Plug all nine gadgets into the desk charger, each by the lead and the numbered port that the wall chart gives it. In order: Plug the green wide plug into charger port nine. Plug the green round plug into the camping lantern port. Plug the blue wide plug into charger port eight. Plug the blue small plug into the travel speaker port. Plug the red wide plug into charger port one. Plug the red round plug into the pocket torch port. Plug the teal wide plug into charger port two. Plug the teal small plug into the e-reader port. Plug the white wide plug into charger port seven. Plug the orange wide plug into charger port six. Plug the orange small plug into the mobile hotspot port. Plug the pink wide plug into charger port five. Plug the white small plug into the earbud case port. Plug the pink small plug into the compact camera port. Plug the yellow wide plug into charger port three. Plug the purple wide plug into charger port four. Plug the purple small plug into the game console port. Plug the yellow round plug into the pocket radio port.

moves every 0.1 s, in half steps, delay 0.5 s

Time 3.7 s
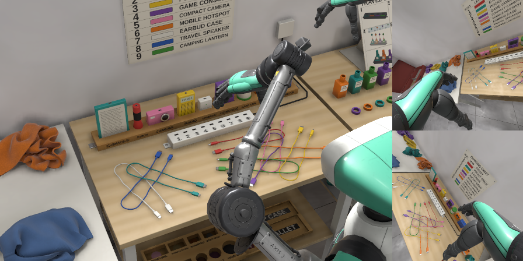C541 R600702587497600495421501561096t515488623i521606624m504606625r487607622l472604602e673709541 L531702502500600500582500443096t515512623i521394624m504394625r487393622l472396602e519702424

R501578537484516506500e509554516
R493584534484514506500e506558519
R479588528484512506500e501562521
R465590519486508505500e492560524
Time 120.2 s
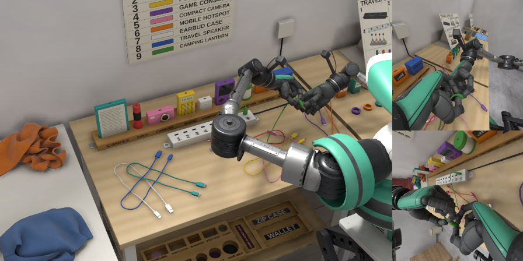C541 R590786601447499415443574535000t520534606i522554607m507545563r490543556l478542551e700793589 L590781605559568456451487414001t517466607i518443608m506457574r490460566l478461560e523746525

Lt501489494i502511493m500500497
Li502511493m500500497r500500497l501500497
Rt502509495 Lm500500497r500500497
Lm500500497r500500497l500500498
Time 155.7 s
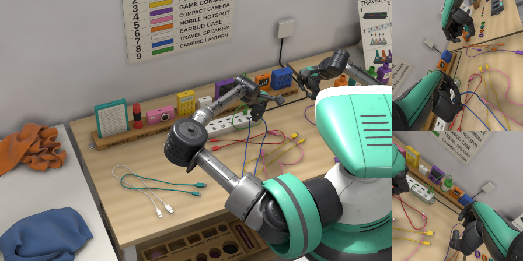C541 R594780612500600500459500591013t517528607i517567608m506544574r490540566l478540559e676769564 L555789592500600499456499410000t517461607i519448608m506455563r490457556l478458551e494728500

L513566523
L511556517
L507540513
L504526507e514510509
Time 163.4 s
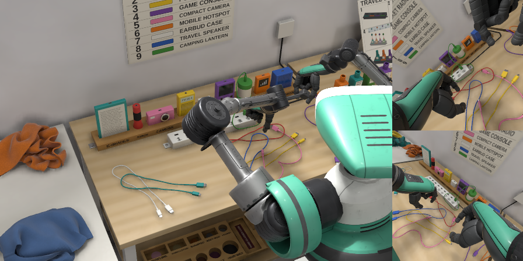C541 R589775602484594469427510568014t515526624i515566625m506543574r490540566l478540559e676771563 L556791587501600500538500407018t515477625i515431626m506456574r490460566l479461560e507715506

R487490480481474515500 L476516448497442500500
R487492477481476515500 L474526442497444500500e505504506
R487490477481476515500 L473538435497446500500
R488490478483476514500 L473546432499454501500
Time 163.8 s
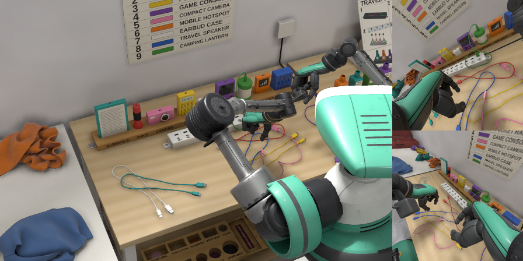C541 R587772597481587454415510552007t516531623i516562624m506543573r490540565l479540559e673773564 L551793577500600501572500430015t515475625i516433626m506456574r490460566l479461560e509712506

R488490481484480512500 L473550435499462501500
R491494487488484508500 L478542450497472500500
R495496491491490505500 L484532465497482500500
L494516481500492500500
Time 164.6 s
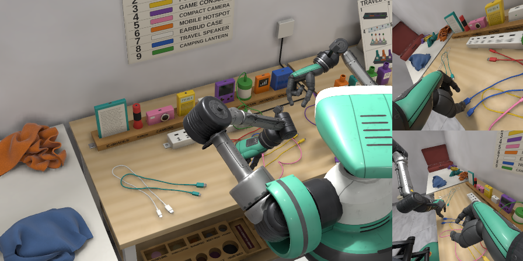C541 R582768588485568429402501521011t515529624i515565625m506544574r490540566l479540559e662777565 L541806555500600501600500490015t515474624i516433626m506456574r490460566l479461560e507716507

L500504500
R500498500 L500512500
L500524497500498500500
L500534497e505512512
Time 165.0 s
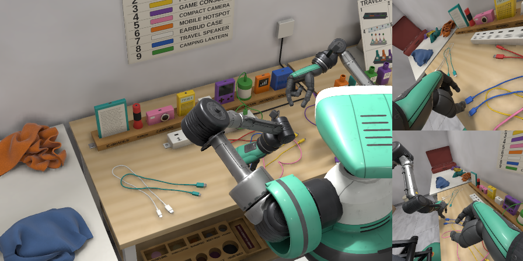C541 R582768587486567427402500518011t515529624i515565625m506544574r490540566l479540559e661777565 L540809552500600501600500495015t515474624i516433626m506456574r490460566l479461560e507717507

L500540497500498500500e508516514
L499540499500498500500e508518514
L500536497
L499526499
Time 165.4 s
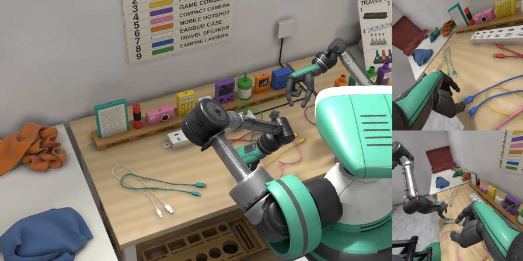C541 R582768587486567427402500519011t515529624i515565625m506543574r490540566l479540559e661777565 L540810552500600501600500495015t515474624i516433626m506456574r490460566l479461560e507718507

L500516500
L500512500e493516501
Le492514500
hold
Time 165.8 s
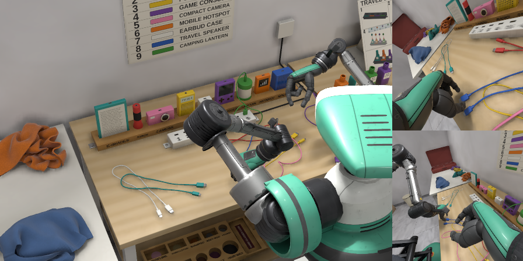C541 R582768587486567427402500519011t515529624i515565625m506543574r490540566l479540559e661777565 L540817552500600500600500496015t515474624i516433626m506456574r490460566l479461560e508722510

hold
hold
L503504497t500498500i500503500
L504500499t500495500i500506500
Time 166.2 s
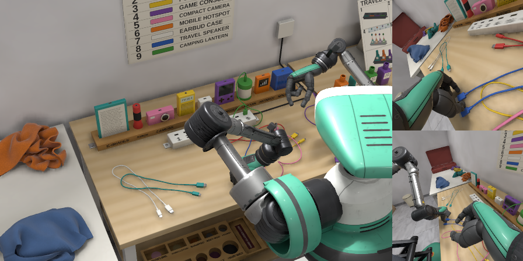C541 R582768587486567427402500519011t515529624i515565625m506544574r490540566l479540559e661777565 L539821552500600501600500497014t515474624i515433626m506456574r490460566l479461560e508724511

L504500499t500495500
Lt500495500i501508499
Lt500495500i501507500
Lt500496500i501506500
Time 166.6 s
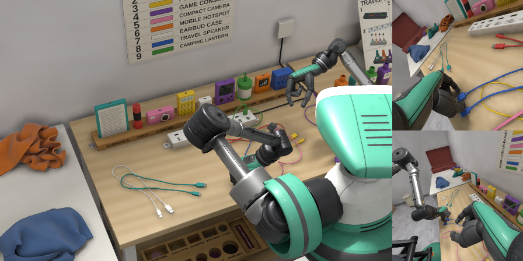C541 R582768587486567427402500519011t515529624i515565625m506544574r490540566l479540559e661777565 L539821552499600501600501497014t515474624i515433626m506456574r490460566l479461560e508725511

Lt500498499i500504499
L501502499t500493498i501508497m500500498r500500498l500500498
Lt501489496i502511495m500500497r500500497
Lt501488496i502511496m500500497r500500497l501500497
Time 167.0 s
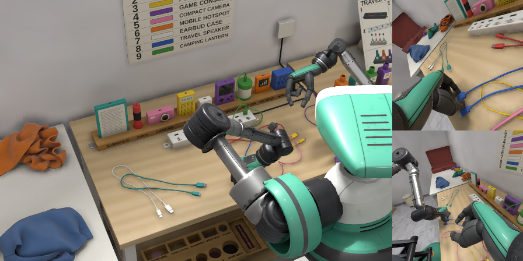C541 R582768587486567427402500519011t515529624i515565625m506543574r490540566l479540559e661777565 L540821552500600501600500497006t515469624i515438626m506456574r490460566l479461560e508725512

Lt501487496i502512496m500500497r500500497l501499497
L500496500m500500497r500500497
L500492500m500500497r500500497l500500498
L500480500m500500497r500500497l500500498
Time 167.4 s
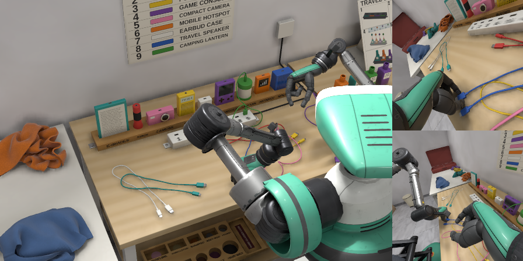C541 R582768587486567427402500519011t515529624i515565625m506543574r490540566l479540559e661777565 L540821552500600501600500497004t515468625i516441626m506456574r490460566l479461559e508725511

L500468500
R499496496 L501454501500500497500m500500497r500499497l500499498
R496492493 L503444503502502493500
R491486487 L505440506505506485500m500500497l500499498
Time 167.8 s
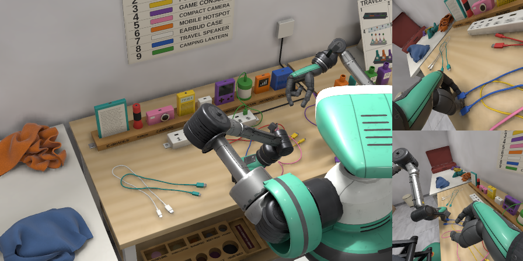C541 R582768587486567427402500519011t515529624i515565625m506543574r490540566l479540559e661777565 L540821551500600500600500497003t515467624i516441625m506456570r490460562l479460556e508725511

R486480483 L507444510506512478500m500500497r500499499
R484476480 L509456516510516466500
R482474478 L513468520511520457500e440504436
R481478479 L516474520512522451500m500499500r500499499l500499499e442514434
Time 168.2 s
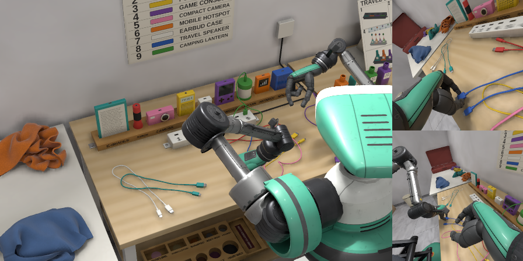C541 R582768587486567427402500519011t515529624i515565625m506544574r490540566l479540559e661777565 L540815552501600501600499497003t515467624i516441626m506456567r490460559l479460553e507722509

R482486481 L516476523513522450500
R485496487 L516478523513522447500
R488506490 L516480523513524447500
R489514494 L517480525515524448500
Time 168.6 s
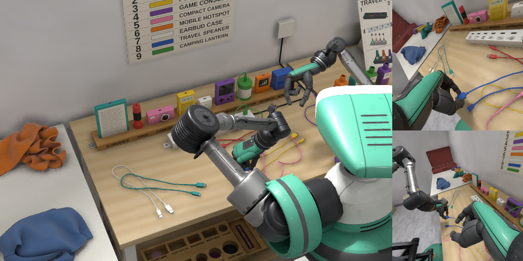C541 R579764584486567427402500519011t515529624i515565625m506543574r490540566l479540559e660776566 L542804554516599504598485489004t515467624i516441626m507456563r490459557l478459551e499719500

R490518495 L519480526515522448500
R490520495 L519482526515522448500
R490520495 L517482525513522447500
R489520497 L519482526513522447500
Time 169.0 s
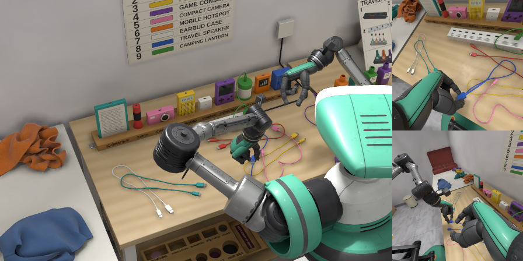C541 R576761580486567427402500518011t515529624i515565625m506544574r490540566l479540559e658776566 L547799559550586507584454472004t515467624i516441626m507455563r490458556l478458551e488724488

R489520497 L519484526515522448500
R490520495 L522484526515522448500
R490518495 L522484526513522450500
R490516495 L520486525512520454500e510558523
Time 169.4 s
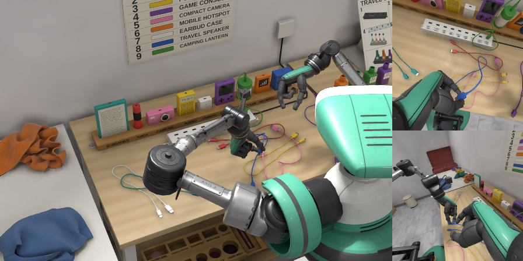C541 R574764579486567427402500518011t515529624i515565625m506543574r490540566l479540559e658778565 L552794564578562503557431455004t515467624i516441626m507455563r490458556l478458550e481734480

R492514497 L518488522511518459500e513550523
R494512497 L515490516507512469500
L511494509505508479500
R500504497
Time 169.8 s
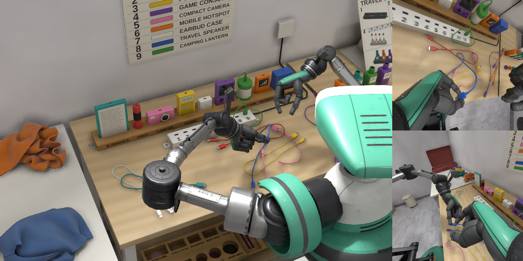C541 R571769578486567427402500518011t515529624i515565625m506543574r490540566l479540559e657780564 L557789569595531494522422441004t515467624i516441626m507455563r490458556l478458550e480745479

hold
hold
R500498500 Lt502488497r499499500
hold
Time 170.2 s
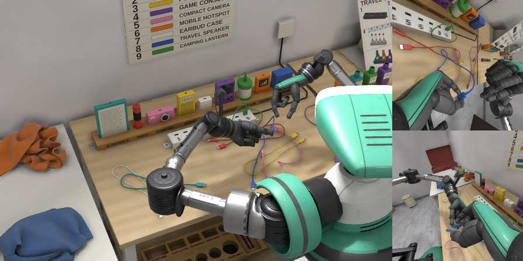C541 R570772578486567427402500518011t515529624i515565625m506544574r490540566l479540559e657781564 L561785573598504483492424435004t515467624i516441626m507455563r490458556l478458550e482756484

L500498500
hold
R501498501
L501498499
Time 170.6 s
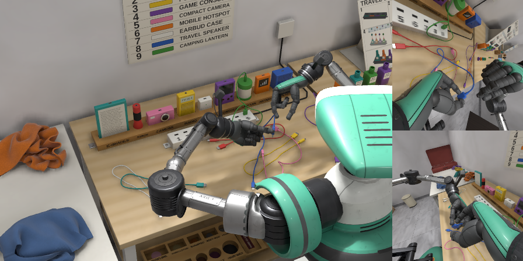C541 R570772577486567427402500518011t515529624i515565625m506543574r490540566l479540559e657782563 L561785573598500482488426434004t515467624i516441626m507455563r490458556l478458550e483757484

hold
hold
hold
R496500496
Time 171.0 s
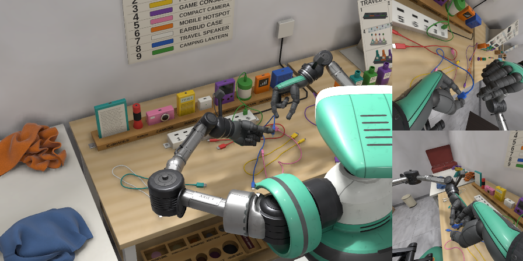C541 R569772577486567427402500519011t515529624i515565625m506544574r490540566l479540559e657782564 L561785573598500482488426434004t516467625i516441626m507455563r490457556l478458550e483757484

R490504493499500501500
R483510491
R478516491497500503500
R478520494
R483526497498502504500
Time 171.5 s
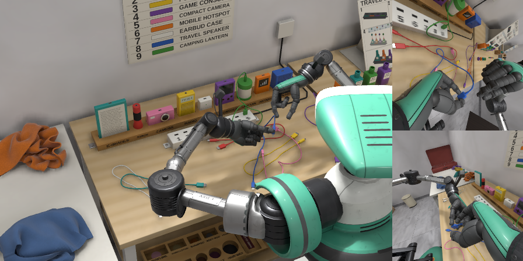C541 R570772578486567427402500518011t515529624i515565625m506544574r490540566l479540559e657781564 L561785573598500482488426434004t516467625i516441626m507455563r490457556l478458550e483757484

R490528501
R496528501
R499524499
R499520493
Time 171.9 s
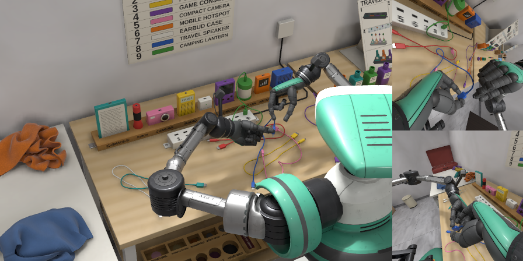C541 R567774576486566426402499518011t515529624i515565625m506543574r490540566l479540559e655783563 L561785573598500482488426434004t516467625i516441626m507455563r490457556l478458550e483757484

R499512493
R499506493
R500504497m500500501
hold
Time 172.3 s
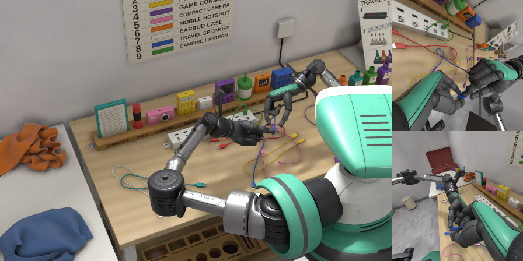C541 R564779576484565426402498519011t515529624i515565625m506543574r490540566l479540559e655785561 L561785573598500482488426434004t516467625i516441626m507455563r490457556l478458550e483757484

R500500500
hold
hold
hold
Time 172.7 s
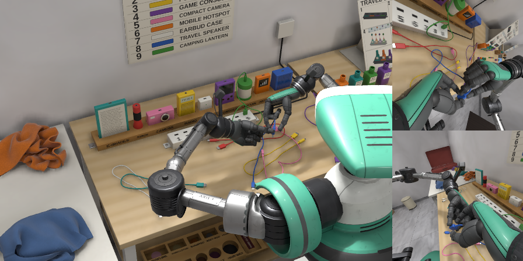C541 R564782575484565426402497519011t515529624i515565625m506543574r490540566l479540559e655787560 L561785573598500482488426434004t516467625i516441626m507455563r490457556l478458550e483757484

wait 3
R500500497m499500501
R500500497504500502500
R500500494507500502500
R500500494508502503500
R500500494507502504500
hold
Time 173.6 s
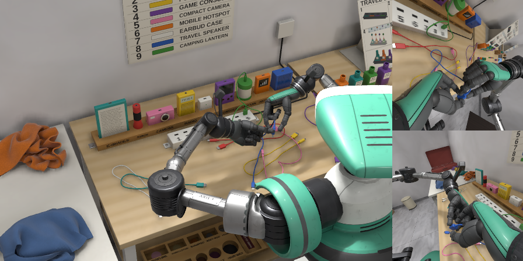C541 R564782575484565426402498519011t515528624i515565625m506543574r490540566l479540559e655787560 L561785573598500482488426434004t515467625i516441626m507455563r490457556l478458550e483757484

Rm501500500
R500500497501500501500
hold
hold
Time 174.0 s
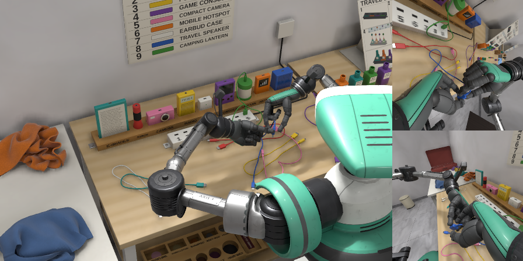C541 R564783574483568429402496519011t515528624i515565625m506543575r490540566l479540559e656787560 L561785573598500482488426434004t515467625i516441626m507455563r490457556l478458550e483757484

hold
Rm499500500
R500500500 Lt504487496
hold
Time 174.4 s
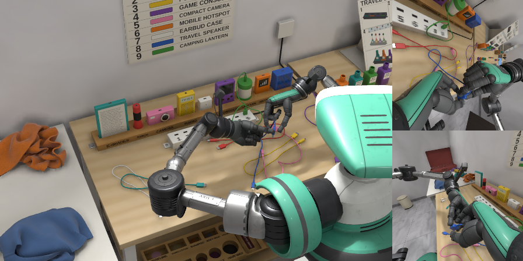C541 R564783574481569430402493520011t515528624i515565625m506543574r490540566l479540559e657788560 L561785573598500482488426434004t515467625i516441625m507455563r490457556l478458550e483757484

hold
R500498497510502502500t500504500i500496500e513496502
R502498496517502503500
R502498496514502503500t500504500i500496500
Rt500504500i501496500
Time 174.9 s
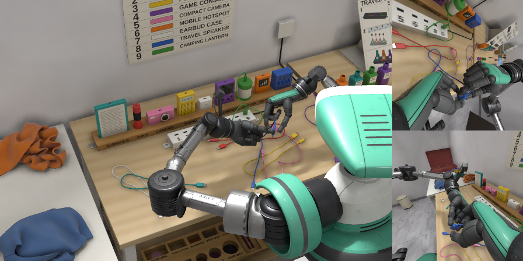C541 R564783574481569430402493520011t515528624i515565625m506544574r490540566l479540559e657788559 L561785573598500482488426434004t515467625i516441625m507455563r490457556l478458550e483757484

Rt500504500i501496500
Rt500504500i500496500
Rt500504500i500496500
Rt500502500i500495500
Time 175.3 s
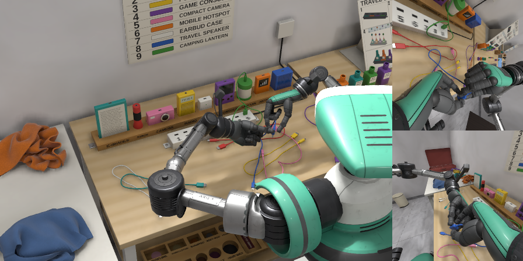C541 R564783574479574435403490520006t515532624i515562625m506543574r490540566l479540559e659788560 L561785573598500482488426434004t515467625i516441625m507455563r490457556l478458550e483757484

Rt500504499i500496499r500500499
Rt501510497i502490497m501500498r500500497l500500498
Rt501512496i502488496m501500497
Rm500500497r500500497l501500497
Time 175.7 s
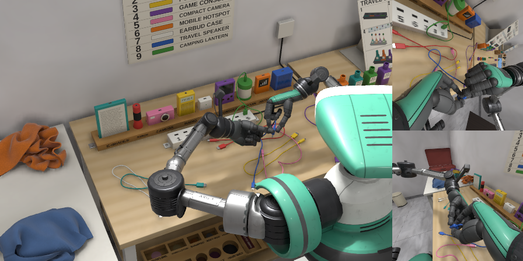C541 R564783574479574436403490520000t515536624i516558626m506543574r490540566l479540559e660788560 L561785573598500482488426434004t515467625i516441626m507455563r490457556l478458550e483757484

Rm500500497r500500497
Rm500500497r500500497l501500498
Rm500500497r500500497l500500498
Lt502493498i501506498
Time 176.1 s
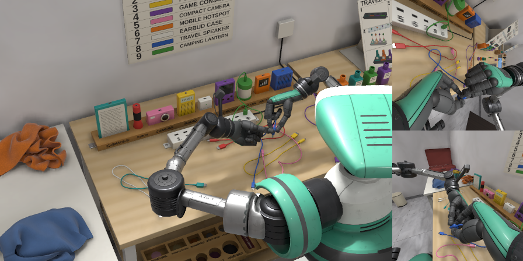C541 R564783574479574436403490520000t515537624i516556626m506544572r490540564l479540558e660788559 L561785573598500482488426434004t515467625i516441625m507455563r490457556l478458550e483757484

Rm500500497r500501497l500500498 Lt500499500i500501500
Lt500501500i500499500
Rm500500497r500501498l500501498 Lt500501500i500498500
Lt501502500i500498500
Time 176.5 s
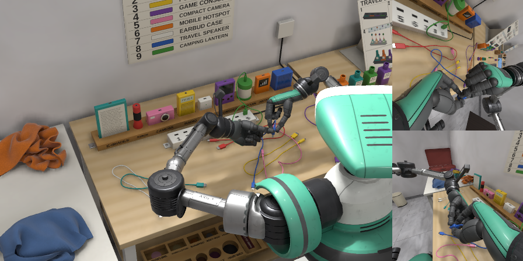C541 R564783574479574436403490520000t515537624i516556626m506544569r490540561l479540555e660788559 L561785573598500482488426434004t515467625i516441625m507455563r490457556l478458550e483757484

Rm500501498r499501498 Lt501502500i500497500
Lt500505500i499495500m500500502r500501502l500501501
Rm500501499r500501499l500501499 Lt500503500m500501506r500500504l501502505
Li499497500m500501504r500501504l500501504
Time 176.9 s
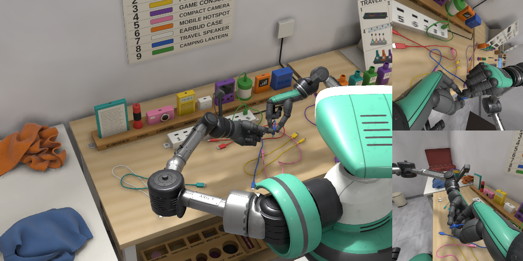C541 R564783574479574436403490520000t515537624i516556626m506544565r490541558l479540553e660788559 L561785573598500482488426434007t515469625i516440626m507455563r490457556l478458550e483757484

Lm500501506r501503504l501501505
Lm500501505r500502504l500500503
Lm499500505r500501505
Ll500500502
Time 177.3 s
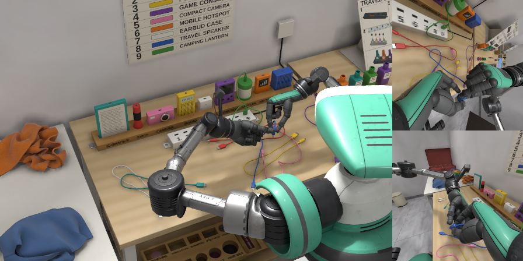C541 R564783574479574436403490520000t515537624i516556626m506545563r490542556l478541552e660788559 L561785573598500482488426434012t515472625i516435626m507455564r490458557l478459551e483757484

Lm500500502
hold
Lm500500501
L500500500l501501501
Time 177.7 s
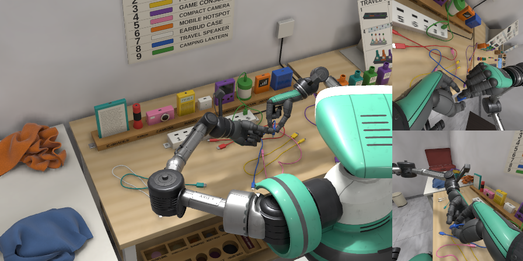C541 R564783574479574436403490520000t515537624i516556626m506545563r490542556l478542551e660788559 L561785573598500482488426434013t515473625i515433626m507457572r490460563l478460557e483757484

L497502497
L492506494
L482510489
R500500503501502499500 L471514489
R495500510504506496500 L455516490
R489500524509516492500 L444514492500502503500
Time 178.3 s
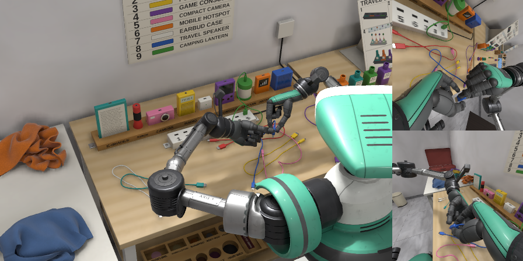C541 R564783574479574436403490520000t515537624i516556626m506545563r490542556l478542551e660788559 L561785573598500482488426434013t515473625i515433626m506457574r490460566l479461559e483757484

R482500539513526485500 L441508495503502509500
R477500554519534479500 L451500497506502519500
R471500565524542475500 L469494496509504527500
R468502571526546473500 L489490494511504536500e493460496
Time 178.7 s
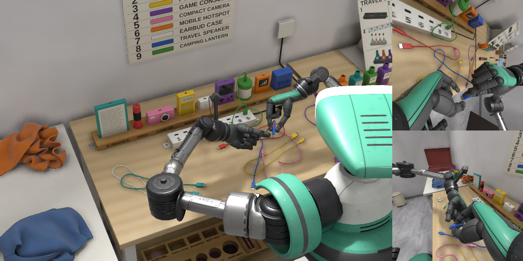C541 R564783574479574437403490521000t515537624i516556626m506545563r490542556l478542551e660788560 L557787571598500482488426434013t515473625i515433626m506457574r490460566l479461559e482758482

R466502572528548471500 L504486493514506542500e494452497
R465502574529550473500 L513484491514506544500
R465502574529550473500 L517484489514506547500
R463504575529548473500 L517484489514506547500
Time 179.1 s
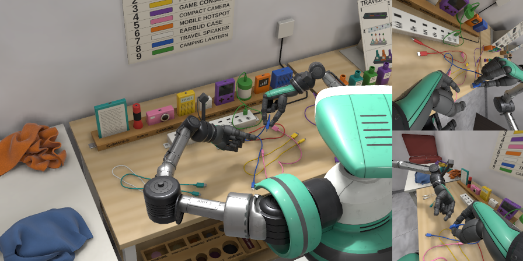C541 R559783584477583449408498539000t515537624i516556626m506545563r490542556l478542551e659784562 L546789570598509481494427432013t515473625i515433626m506457574r490460566l479461559e480758479

R462504574528546471500 L519482491515506546500
R462506574525542474500 L520484489515506546500
R462510574522536480500 L522486488514506547500
R465518571517526486500 L522484491514506547500e512448516
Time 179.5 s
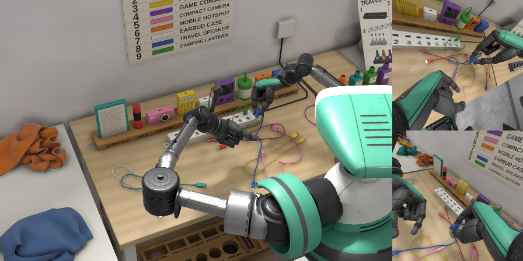C541 R552785599481594473426504567000t515537624i516556626m506545563r490542556l478542551e652776567 L547788569590538479511434426013t515473625i515433626m506457574r490460566l479461559e479749478

R468528565512516492500 L522484491514504547500
R474536554 L523486490514506547500
R480544540503502497500 L523488487514506547500
R488550525 L522488488515506546500
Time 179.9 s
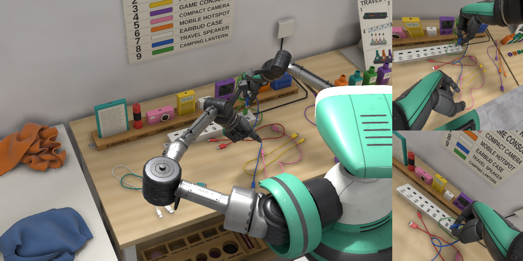C541 R545786616494600493450503587000t515537624i516556626m506545563r490542556l478542551e638767569 L549786567572567482528449419013t515473625i515433626m506457574r490460566l479461559e480741479

R496550507 L522488488515506546500
R503544494501500501500 L522490488513506543500
R509534489 L520490489511504539500e540456534
R510520488 L517492492509504533500
